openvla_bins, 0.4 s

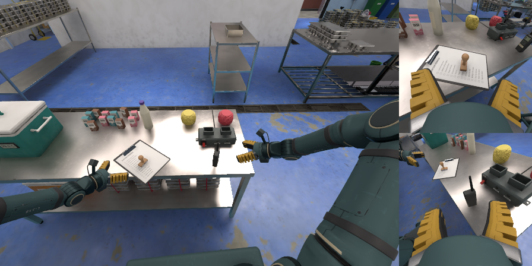R 192 83 744, -79 10 61, 45 -59 67, 70. L -375 167 761, 46 -27 84, 86 36 -36, 87. Camera 772, 0 -70 -71

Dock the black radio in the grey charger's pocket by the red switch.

91 138 180 129 125 90 202 128 128 128 128 128 128 255
